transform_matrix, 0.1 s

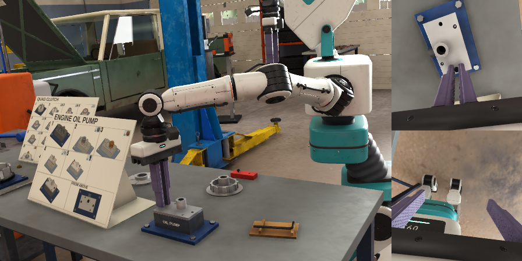R 279 -121 342, 0 0 -100, 0 -100 0, 128. L 465 618 70, 0 0 -100, 44 90 0, 9. Base. Camera 21 1529 493, 34 -91 -24, -94 -32 -10
right matrix: 1.000 0.001 0.000 0.279 0.001 -1.000 0.000 -0.121 0.000 0.000 -1.000 0.342; gripper: 0.128
left matrix: -0.899 0.438 0.003 0.465 0.438 0.899 -0.001 0.618 -0.003 0.000 -1.000 0.070; gripper: 0.009
base: 0.000 0.000 0.000

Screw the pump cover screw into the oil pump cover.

right matrix: 1.000 0.000 0.000 0.279 0.000 -1.000 0.000 -0.121 0.000 0.000 -1.000 0.341
left matrix: -0.574 0.819 0.002 0.465 0.819 0.574 -0.002 0.618 -0.003 0.000 -1.000 0.070; gripper: 0.000
